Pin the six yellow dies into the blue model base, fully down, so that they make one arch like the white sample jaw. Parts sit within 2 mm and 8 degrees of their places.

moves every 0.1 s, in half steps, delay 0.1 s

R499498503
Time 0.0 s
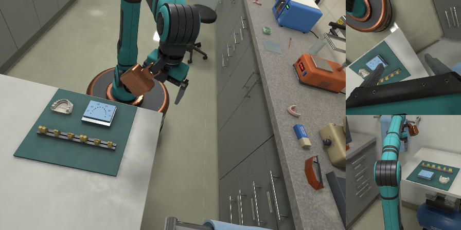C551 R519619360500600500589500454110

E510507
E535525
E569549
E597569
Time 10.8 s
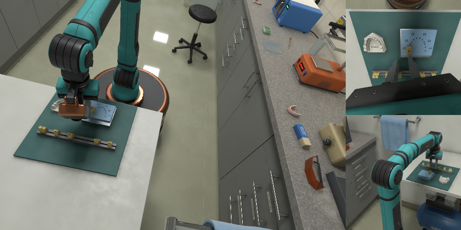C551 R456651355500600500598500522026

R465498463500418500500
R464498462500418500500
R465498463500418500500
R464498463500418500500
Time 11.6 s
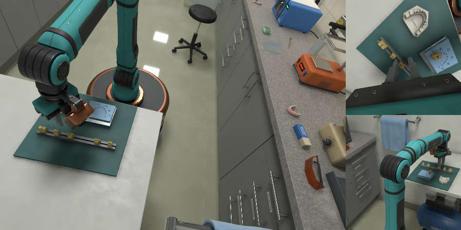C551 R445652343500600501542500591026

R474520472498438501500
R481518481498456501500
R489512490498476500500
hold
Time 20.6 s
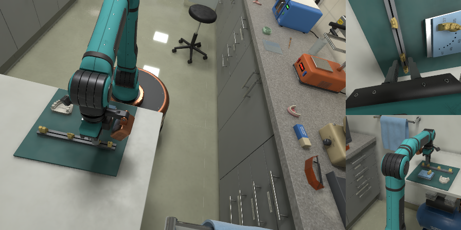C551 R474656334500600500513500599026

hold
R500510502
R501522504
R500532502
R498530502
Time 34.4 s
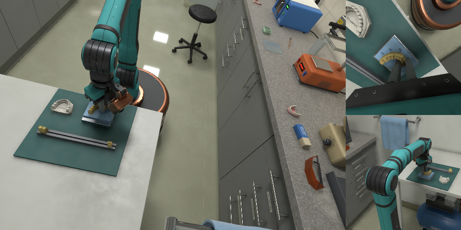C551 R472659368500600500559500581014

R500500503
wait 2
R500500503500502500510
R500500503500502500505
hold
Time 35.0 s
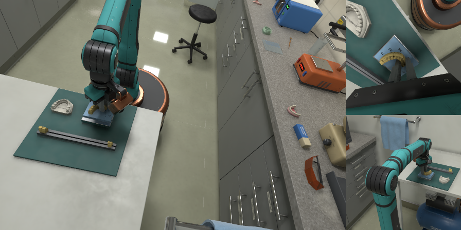C551 R472659368500600500559500580024

hold
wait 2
R501476502
R502456499500498500507
R506448485498492501500
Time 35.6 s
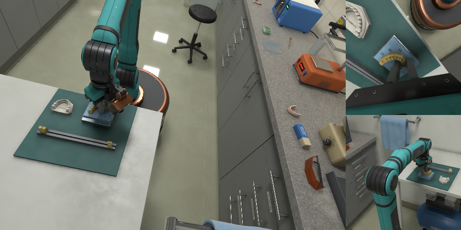C551 R472658368500600500560500580019

R513456463498484501500
R528478420500466500500
R543498380500450500500
R554514353500438500500
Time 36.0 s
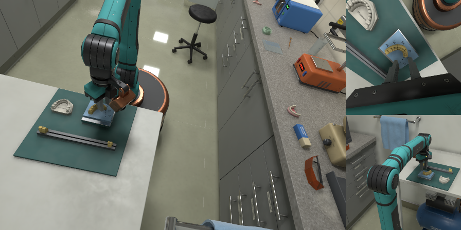C551 R475652361500600500550500586026

R556520348500436500500
R547520374500446500500
R534520409500460500500
R519514450
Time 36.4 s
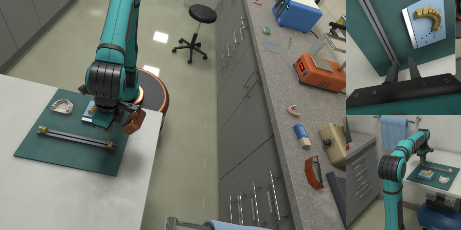C551 R483655337500600501520499598026

hold
hold
hold
hold
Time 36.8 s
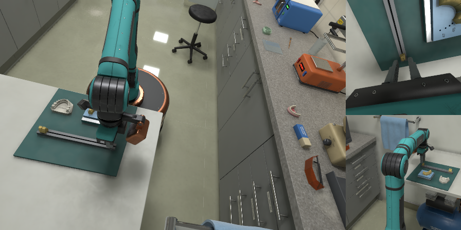C551 R485657333500600500513500599026

R500508500
R500520500
R500530502
R498532502
R498524502
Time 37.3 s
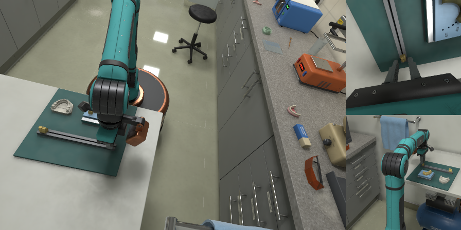C551 R485660333500600500513500599026

R498514502
hold
hold
hold
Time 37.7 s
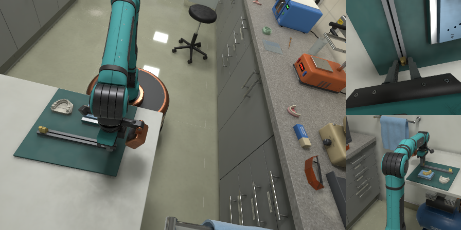C551 R485663333500600500513500599026

R500498502500498500474
hold
hold
hold
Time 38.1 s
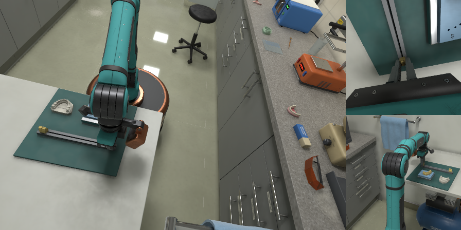C551 R485663333500600500512500599013

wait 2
R498484502
R499470504498502500500
R495450511498508500500
R493436523498520500500
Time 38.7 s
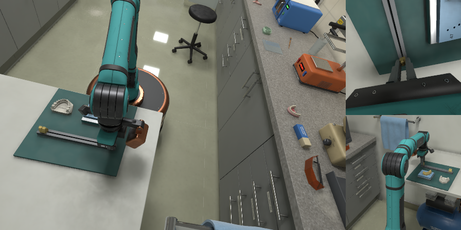C551 R485661333500600500513500599013

R486432542500540500500
R480436562500558500500
R474454577500572500500
R472470586500580500500
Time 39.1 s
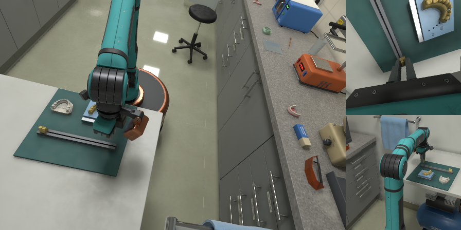C551 R483651339500600500535500594013

R473484588500582500500
R472494588500584500500
R471498586500582500500
R471502583500578500500
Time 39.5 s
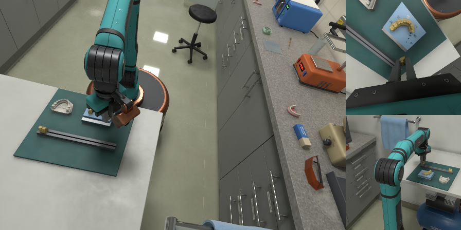C551 R478649353500600500573500569013

R477502567500564500500
R484502549500546500500
R492504527500526500500
R496504514
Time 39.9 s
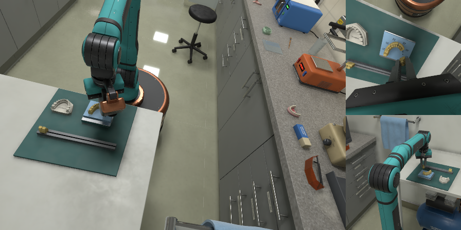C551 R475649363500600500592500540013

R500504506
hold
hold
hold
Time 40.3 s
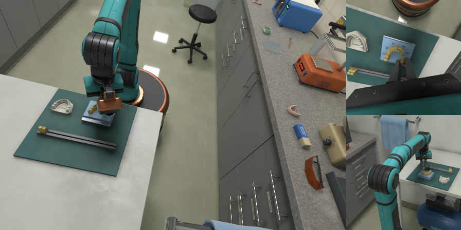C551 R475650364500600500593500537013

hold
R499502502
R499506502
R499512502
R499512502
R501514503
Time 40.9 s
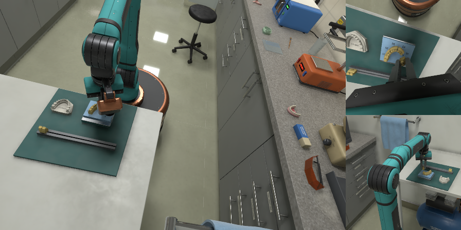C551 R475651364500600500593500537013

R500514504
R500514504
R499512504
R499512502
